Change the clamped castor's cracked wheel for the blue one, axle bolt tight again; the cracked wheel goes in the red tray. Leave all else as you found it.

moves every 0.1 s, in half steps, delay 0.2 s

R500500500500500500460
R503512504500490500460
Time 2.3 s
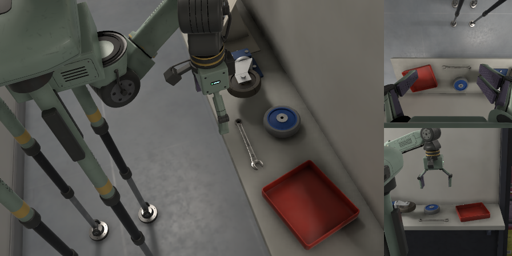C551 R487655384500600500475500597120e490625469

R511530510500472500460
R522556519500450500460
R529578526500430500460
R532590531500420500460e484526544
R534592531500416500460e490534541
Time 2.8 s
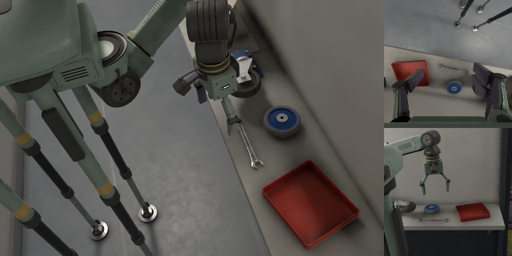C551 R490663387500600500451500587098e488626473

R534592531500416500460e493538539
R534592533500416498461e495542536
R534592533500416498500e492536533
R534592531498416498500e484520530
R531584528500424498500e485510522
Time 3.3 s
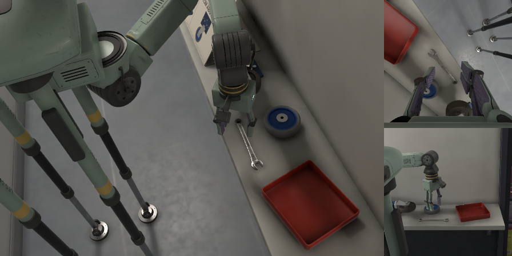C551 R499688395500600500405500530052e485634483

R523564521500440498500e490506515
R514540514500460500500e492502511
R507516507
hold
hold
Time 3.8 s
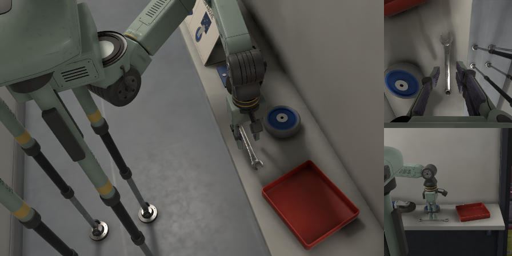C551 R505705401500600500403500477036e482637488

hold
R500502500
R500506500
R500510500
R502510500500502500500
R502510500
R502510498
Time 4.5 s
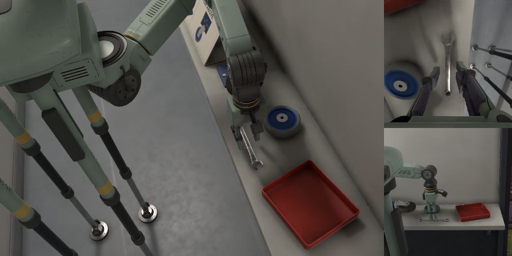C551 R505705401500600500403500477036e482638488

R500510498
R500510500
R500510500
R500512500
R500512500
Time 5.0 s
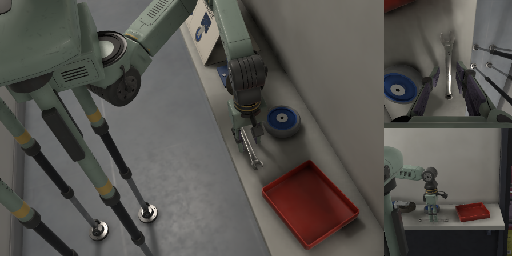C551 R505708401500600500402500478036e483639488

R500510500
R500506500
R500500500
hold
hold
hold
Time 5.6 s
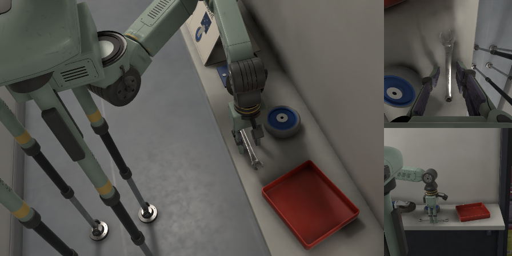C551 R505710401500600500402500478036e484640488

hold
hold
R500500500500502498464
hold
R500502500500500500500
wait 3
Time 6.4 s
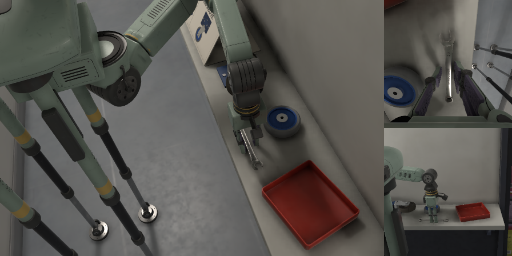C551 R505710401500600500402500479023e484640488

R498482502
R495464507500498500500
R480442528500486500500e470496526
R465426550500476500500e451506548
R455420565500470500500e430494557
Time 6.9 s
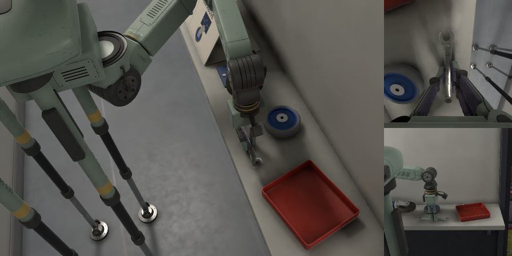C551 R505707401500600500402500478013e482638489

R450418570500466500500
R448420572502464502500
R449428576502464502500
R460452589502460502500
R472480603500456502500e375508548
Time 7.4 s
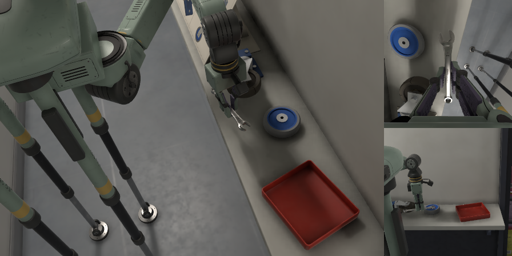C551 R495689415502600499410501456013e463635502

R483496615500452502500e369514541
R490500618502452502500e379518530
R495500596502460502500
R498500572502470500500
R498498542502482500500
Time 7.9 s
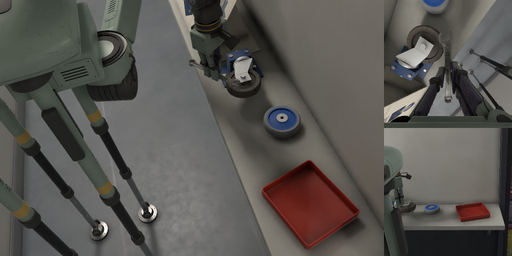C551 R487681441501600499433500425013e432638513

hold
hold
hold
hold
R502524500500502500500
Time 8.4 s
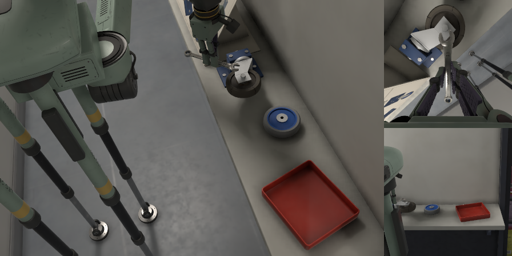C551 R486681453500600500448500414013e423640514

R504544499500504500500
R510542497
R517522496
R521508495
R521502495500500498500
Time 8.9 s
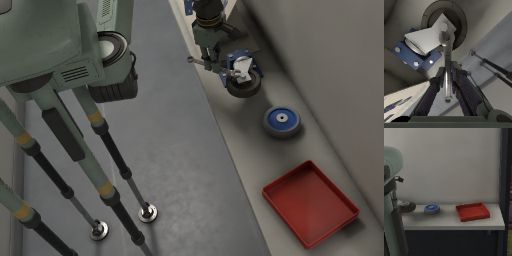C551 R487687453500600500447500415013e424643515

hold
R504500499
hold
hold
R499500496500492500500
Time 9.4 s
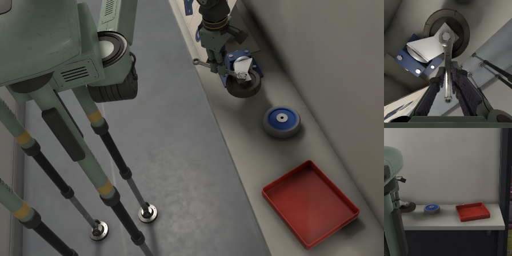C551 R491688452500600500446501416013e428642515

R495500491500482500500
R494500485500472500500
R492498481498464500500
R491500477498458500500
R493500475498458500500
